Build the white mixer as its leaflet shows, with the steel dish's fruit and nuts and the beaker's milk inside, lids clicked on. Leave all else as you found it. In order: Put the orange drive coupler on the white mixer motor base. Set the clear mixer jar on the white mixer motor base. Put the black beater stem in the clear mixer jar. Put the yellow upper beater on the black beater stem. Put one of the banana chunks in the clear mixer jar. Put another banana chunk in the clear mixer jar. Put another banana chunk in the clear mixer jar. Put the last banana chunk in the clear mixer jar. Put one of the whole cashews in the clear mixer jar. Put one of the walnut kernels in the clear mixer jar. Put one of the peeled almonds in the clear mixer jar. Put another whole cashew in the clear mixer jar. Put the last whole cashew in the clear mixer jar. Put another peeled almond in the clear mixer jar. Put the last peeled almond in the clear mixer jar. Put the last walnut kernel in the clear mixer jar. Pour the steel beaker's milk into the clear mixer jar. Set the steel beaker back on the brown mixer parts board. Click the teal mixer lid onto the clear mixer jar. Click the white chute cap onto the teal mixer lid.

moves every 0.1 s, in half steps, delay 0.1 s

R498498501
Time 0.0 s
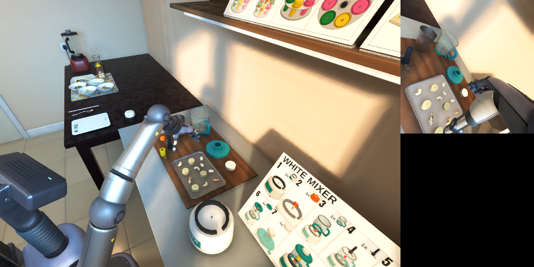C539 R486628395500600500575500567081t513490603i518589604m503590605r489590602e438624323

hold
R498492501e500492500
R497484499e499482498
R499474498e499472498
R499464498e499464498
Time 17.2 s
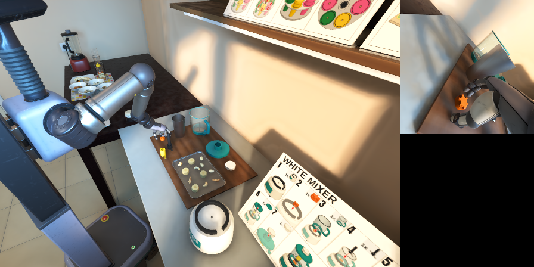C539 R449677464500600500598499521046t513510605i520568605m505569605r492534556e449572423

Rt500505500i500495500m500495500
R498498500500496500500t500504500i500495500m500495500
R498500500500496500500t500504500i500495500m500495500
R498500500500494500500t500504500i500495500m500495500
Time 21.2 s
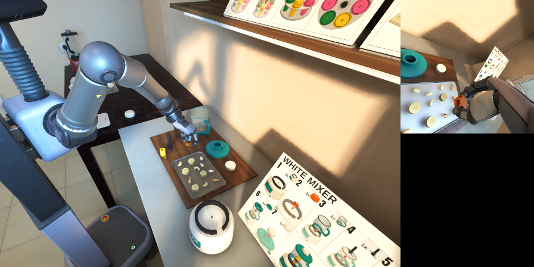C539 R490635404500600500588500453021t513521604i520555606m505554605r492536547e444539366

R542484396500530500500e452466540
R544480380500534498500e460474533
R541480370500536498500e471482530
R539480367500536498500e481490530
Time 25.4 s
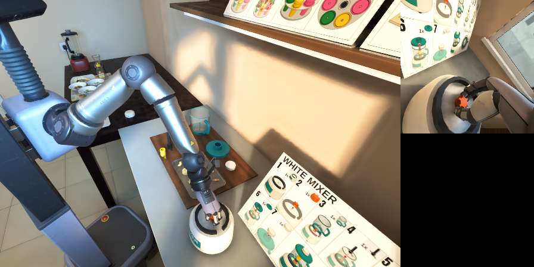C539 R509654335500600500545500411021t513521604i520554605m505554605r492536547e459553384

R500502502500498500500t501507499i500496499m500496499
Rt500502500i500499500m500499500
R500502502500496500500t500499500i500501500m500501500
Rt500498500i500503500m500503500
R498496502500500500500t500497500i500504500m500504500
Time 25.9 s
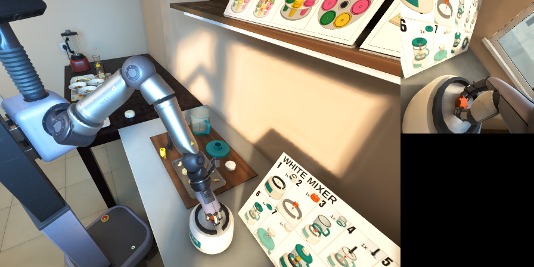C539 R509654335500600501546500411024t512519604i520555605m505556605r492536547e459554384

R498488502500502500500t500496500i500505500m500504500
R498480502500504500500i500505500m500503500
R496474502t500499500i500504500m500503500r500499503
R496478502t500501500r500498505
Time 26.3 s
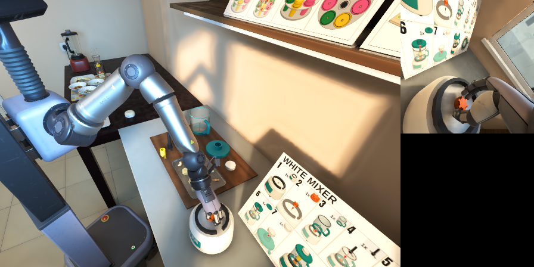C539 R509652335500600501545500411032t512516604i520561605m505560605r492535547e457551383

Ri500501500r500499507
Rr500499505
Rr500500503
Rr500500502
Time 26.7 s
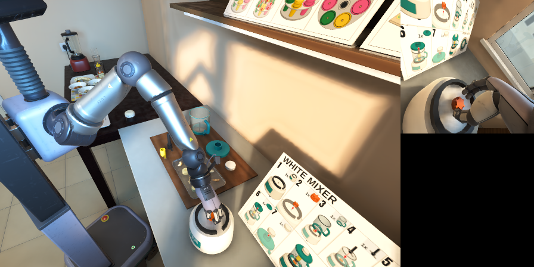C539 R509651335500600501545500411032t512517604i520562605m505561605r492534555e456550383

hold
Rt500505500i500495500m500495500
R496496500498498500500
R496496500498496500500t500505500i500495500m500495500
Rt500504500i500495500m500495500
R498498502500496500500t500504500i500495500m500495500
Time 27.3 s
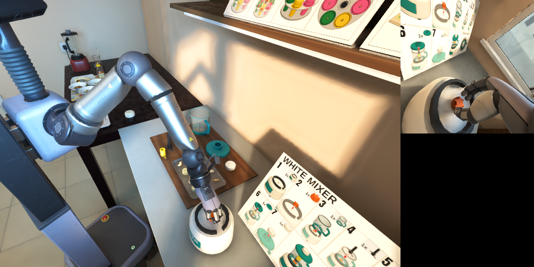C539 R509651335500600500546500411023t513522604i520557605m505557605r492534555e456550383

R498498500500496500500t500504500i500495500m500495500
R498500500t500504500i500494500m500495500
R498502500500504498500t500504500i500495500m500495500
R500506502500506498500t500504500i500496500
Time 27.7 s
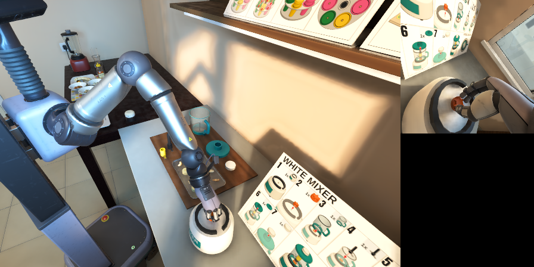C539 R509651335500600500548500412010t513527605i520550606m505550605r492534555e456550384

R500512502t500501499m500499499
R498516502t500506499i499496499m500497499r500500499
R498522502t501510497i499495498m500496498r500500497
R498522502t501512496i499494497m500495498
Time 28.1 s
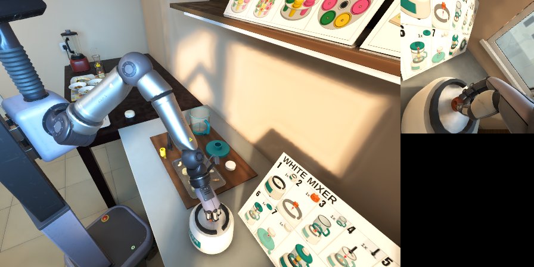C539 R509651335501600500545499411006t512529604i520548606m505547605r492534555e457551385

R498524502
R498514502i499494498r500500498
R498496504r500500498e491486477
R498488502e485480474
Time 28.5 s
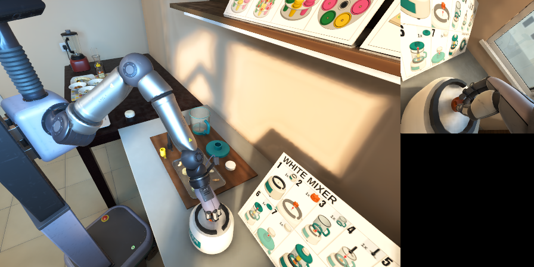C539 R509651335502600499545499411006t512528604i520547605m506546604r492534552e457552385

R498488502r500500498e487484479
Rt502510497r500500498e493490489
Rr500500498
Rt500494502i501504501m500504502r500501500
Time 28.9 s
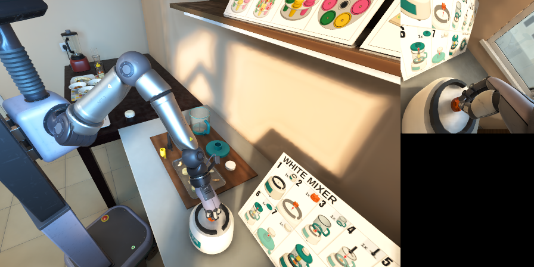C539 R509650335501600500545500411000t512535602i519543604m505543603r492534549e456550382

R498498502t500497501i501503501m500502501r500500506
Rt501502499i500500501m499500500r500500505
Rt501507498i499497499m499497499r500500501
R498486500t501504498i499499499m500499499r500500499
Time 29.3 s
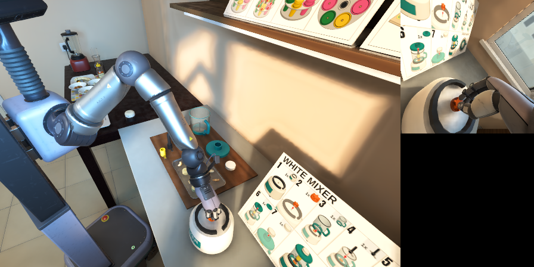C539 R509650335501600500545500411000t513534603i520545605m505545604r492534553e456550382

R498468500t500494501i500506500m501506501r500500501
R498444500t500487502i501511501m501512502r500500503
R498424500t500486502i501511501m500512501
R496416500m500507501
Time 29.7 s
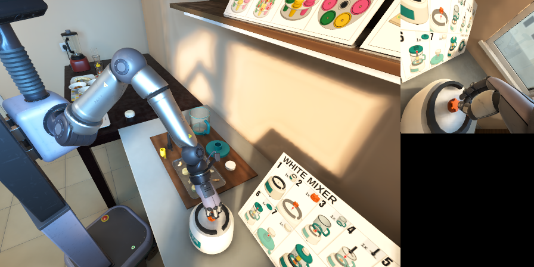C539 R509646335501600500545500411006t513531603i520550605m506550605r492534554e453547380

R496418500m500503500
R498430500e457468481
R498446502e469478492
R498464502e482488498
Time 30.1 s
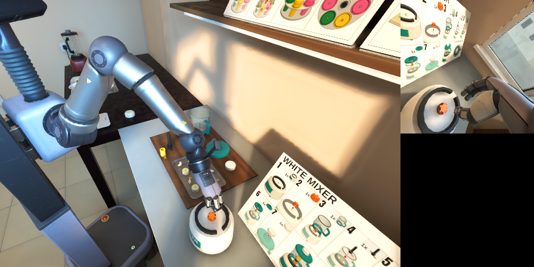C539 R509632335501600500545500411023t513522604i520557605m505557605r492534555e443538375

R498480502e492494499
Re498498498
hold
hold
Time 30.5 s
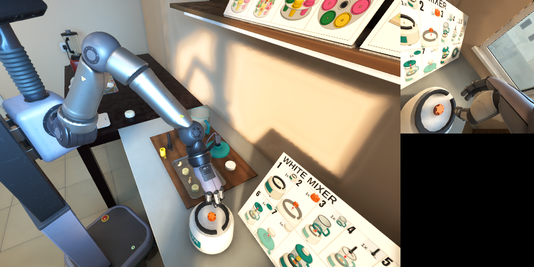C539 R509628335501600500545500411023t513521604i520557605m506557605r492534555e442537375

hold
hold
hold
R500498504
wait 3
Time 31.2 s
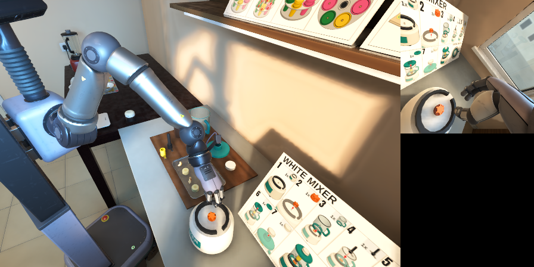C539 R509628335501600500545500411023t513521604i520557605m506557605r492534555e442537375

hold
Rt499499501i500503501m500501501
Rt499491502i500512502m500507501r500498507
Rt499479501i499520501m499518502r499504527
Rt500473498i498526498m498527500r498530544
Rt501477497i497519498r498555537
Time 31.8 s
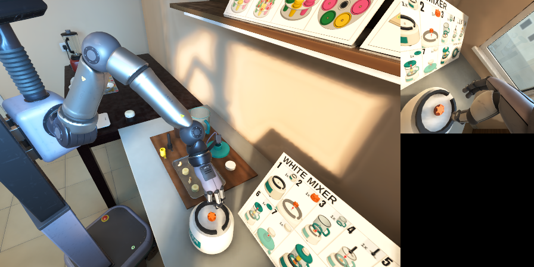C539 R509628335501600500545500411060t512503606i519577607m505574607r491538584e442537375

Ri498512498m499515498r499550518
Ri499505499r500524503
Rr500511499
Rr500505499
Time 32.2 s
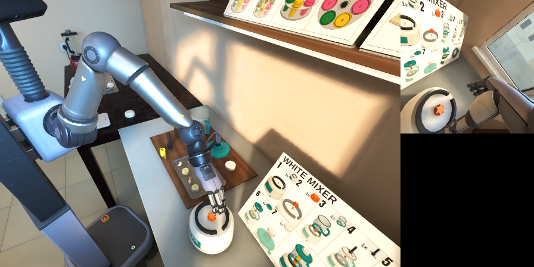C539 R509628335501600500545500411081t513490603i518589604m504589605r490586603e442537375

Rt500503501i500499501m500499500r500501499
R496500517502502500500t500515501i500490501m500490500r500490499e502502516
R495500539t500516501i500488501m500488500r500489500e500502538
R493502573502506502500t500513500i500489500m500488500r500488500
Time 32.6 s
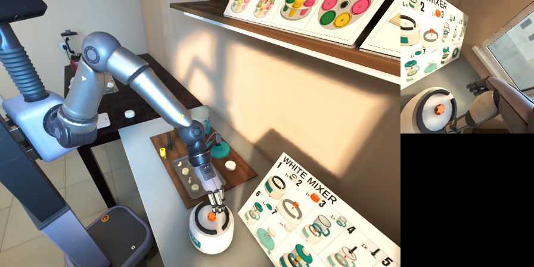C539 R509629337501600501545500411066t513502605i517580606m504581605r490580602e442537378

R490502604504510504500t500511500i500490500m500488500r500488500
R488504624506514503500t499513500i500489500m500488500r500488500
R487504632506516503500t500513500i500489500m500488500r500488500
R486504637508518503500t500510500i500489500m500488500r500488500
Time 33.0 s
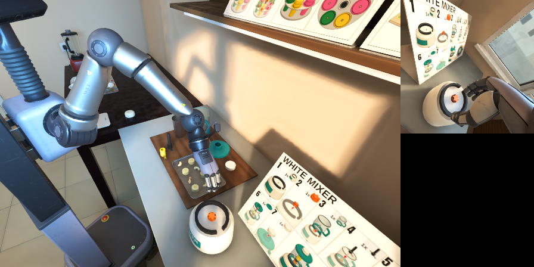C539 R508629353500600503540503408042t513514605i517568606m504568605r490568602e441537386

R486504641509520505500t500503500i500495500m500495500r500495500
R486504641511522505500t500503500i500494500m500495500r500495500e495510545
R486504641511524505500t500502499i500497499m500499499e497514543
R486504641512524503500t500499500i500498500m500499500r500499500e499516540
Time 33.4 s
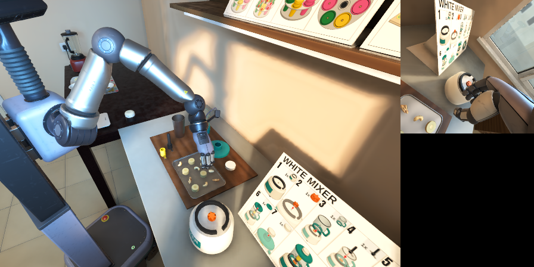C539 R506630376498600508528508404026t513520605i517559606m504559605r490559602e439538396

R486506641512524503500t500501500i500498500m500499500r500499500
R486504641512524503500t500506499i500496500m500498500
R486504639512524503500t500501500i500499500m499500500
R484504639512526503500m500499500
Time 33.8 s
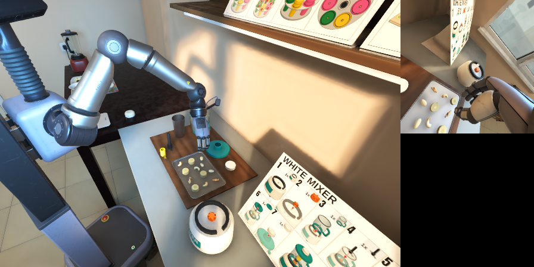C539 R504631402499599515513515402020t513524604i517556605m504558605r490557602e439543406

R484506639514526502500
R484506641514524502500m500499500
R484504641512524501500
R484504641512522501500
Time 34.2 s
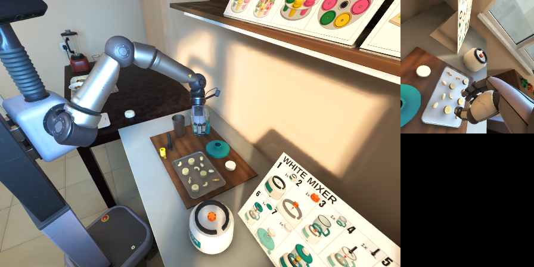C539 R502632426500598522498522402023t513522604i517557605m503557605r490557602e439549414

R484506639512522499500
R486508637512520499500
R486510635510520499500
R485514627510518499500
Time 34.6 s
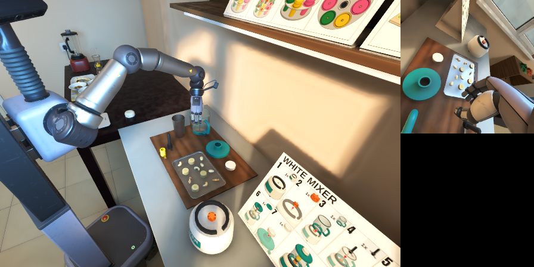C539 R500633449504596527486528405023t513522604i517557605m503557605r490557602e441559422

R486518616508514499500
R487524596506510499500
R491532576504508500500
R493534547504504500500
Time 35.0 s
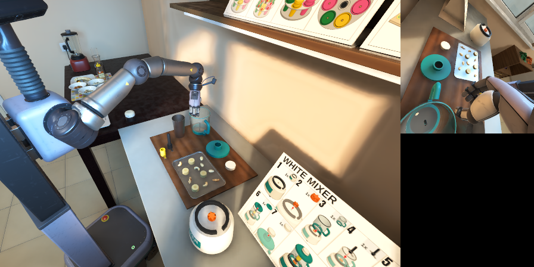C539 R499637466507595530479531407023t513522604i517557605m503557605r490557602e444573428

R495534525
R497524508
R496514502
hold
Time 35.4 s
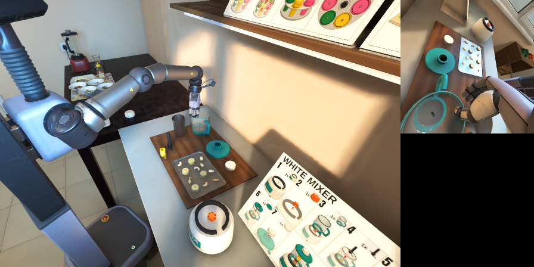C539 R499642469507595531479532408023t513522604i517557605m503557605r490557602e445578429

R498502500
hold
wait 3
R498496498
R496496496
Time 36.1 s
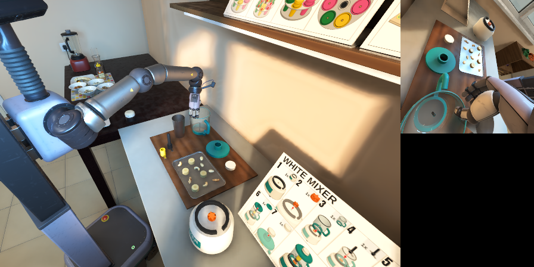C539 R499643470507595531479532408023t513522604i517557605m503557605r490557602e445578429

hold
hold
hold
hold
R496506496t500501500i500499500r500498500
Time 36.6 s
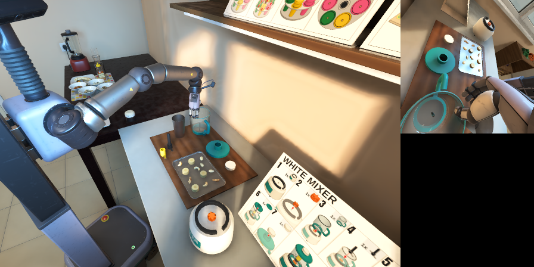C539 R498643469507595531479532408023t513522604i517557605m503557605r490557602e445577429

R493516495t500505499i500497499m500499500
R493532493498498500500t500502500i500498500m500498500
R493542495498496500500t500503500i500498500m500499500
R493548495t500498500i500501500
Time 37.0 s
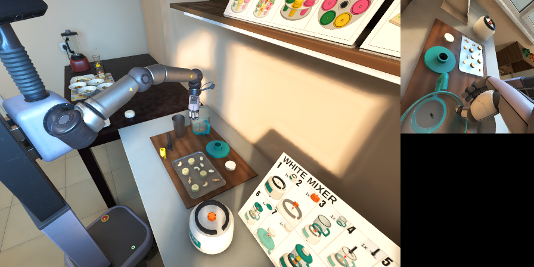C539 R498647468506595531480531407018t513525604i517555605m503556605r490555602e444578430

R496548496t500499500i501500500m500499500
R496540498
R498530498
R498516498
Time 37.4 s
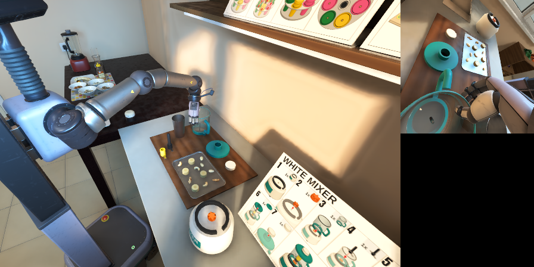C539 R497654468506595530480531407019t513524604i518555605m503555605r490555602e445582431

R498508498i499500500
hold
hold
hold
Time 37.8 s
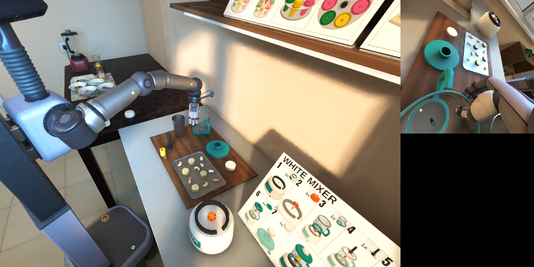C539 R497656468506595530480531407019t513524604i517555605m503555605r490555602e445582431

Rt500503500i500496500m500496500r500496500
Rt500504500m500495500r500495500
Ri500495500m500495500r500495500
Rt500504500i500495500m500495500r500495500
Ri500495500m500495500r500495500
Rt500503500i500495500m500495500r500495500
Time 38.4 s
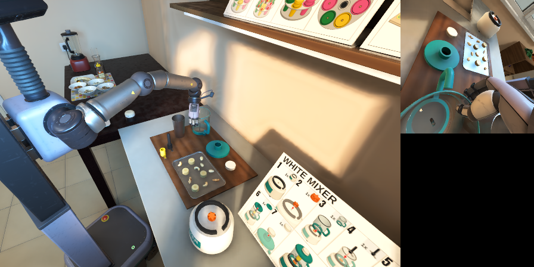C539 R498656468506595530480531407009t513528604i517550605m503549605r490549602e445582431

Rt500504500i500495500m500495500r500495500
Ri500495500m500496500r500496500
R498496500t500502499i500498499m500499499r500494500
R498486498t502515494i499491495m500497497
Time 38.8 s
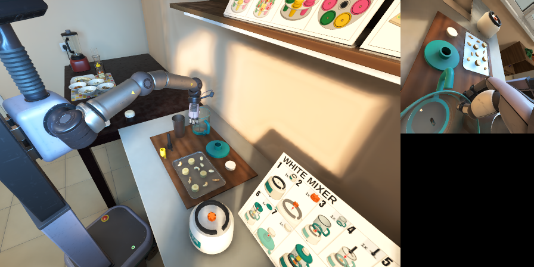C539 R498656468506595530480531407000t513531605i517544606m503543606r490543603e445582431

R499474492t503527486i499484491m501493495
R503462475t505532481i499481488m501492495
R509456453t504530483
R516454428t504530483i499481490m500490495e500422468
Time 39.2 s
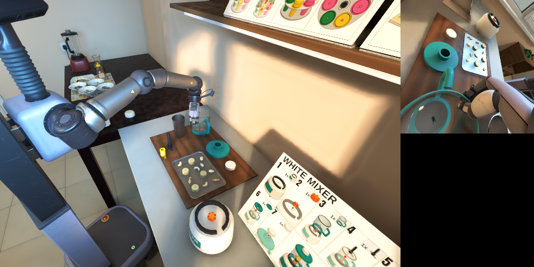C539 R498652466506595530480531407000t514533603i517543605m505543604r490539603e444577429

R521454405500502498500
R525456388
R526458378
R527460372500500498500
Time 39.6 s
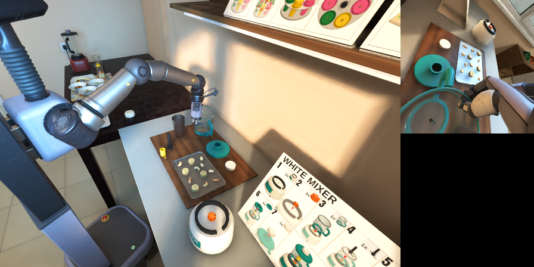C539 R502645450507595530480531407000t514534603i518544605m504543604r490539602e445564422

R529460370
R529462368500502498500
R525462368500502498500
R521464367500502496500
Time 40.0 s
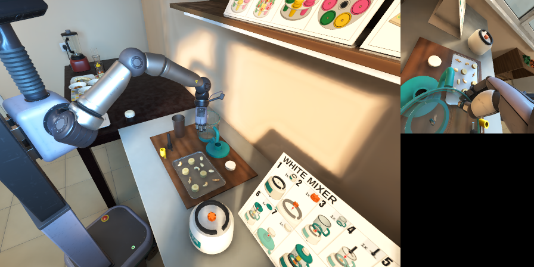C539 R507640429507595530480531407000t514534603i518544605m504543604r490539602e446554413

R517464367
R514464365
R510464364500502498500e502460429
R506466364e500462428
